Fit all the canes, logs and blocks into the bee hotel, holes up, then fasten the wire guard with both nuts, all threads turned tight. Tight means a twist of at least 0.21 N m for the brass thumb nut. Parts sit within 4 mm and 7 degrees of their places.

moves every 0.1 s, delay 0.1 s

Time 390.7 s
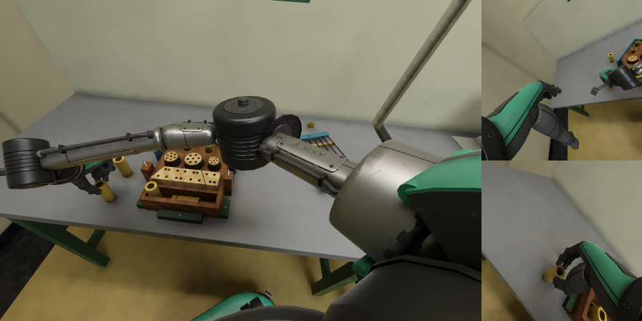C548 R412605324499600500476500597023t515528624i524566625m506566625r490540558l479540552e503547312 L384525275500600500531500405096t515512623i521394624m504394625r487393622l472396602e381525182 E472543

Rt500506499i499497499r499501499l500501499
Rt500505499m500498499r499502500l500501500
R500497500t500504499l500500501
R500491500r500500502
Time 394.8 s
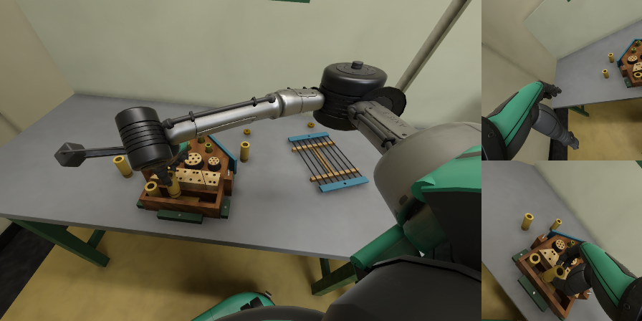C548 R461589321501600499476502597023t515528624i524566625m506566625r490543556l478542551e547539330 L384525275500600500531500405096t515512623i521394624m504394625r487393622l472396602e381525182 E472543

Ri499497499
Rr500499502l501499502
R500500499501500501500m501499500
R500501499502500501500
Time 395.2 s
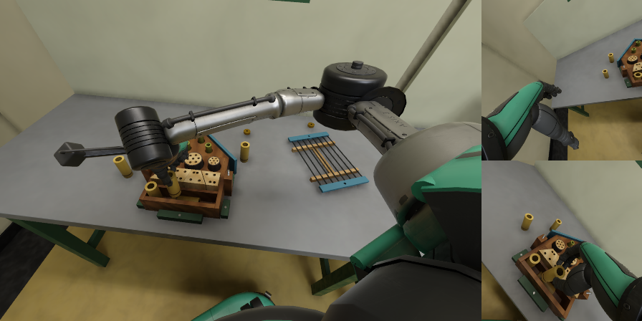C548 R461589321501600499476501597024t515528624i523567625m506566625r490542558l479541553e547539330 L384525275500600500531500405096t515512623i521394624m504394625r487393622l472396602e381525182 E472543

R501504499502500501500
R500507499m500497499
R500508500
R500508500
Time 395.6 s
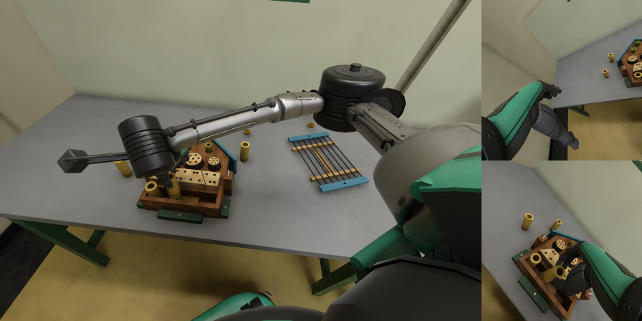C548 R461591321499600501476499597024t515528624i523567625m507567626r490542559l479541553e547540330 L384525275500600500531500405096t515512623i521394624m504394625r487393622l472396602e381525182 E472543

R501506500
hold
R500500500
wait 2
R500505500501500499500
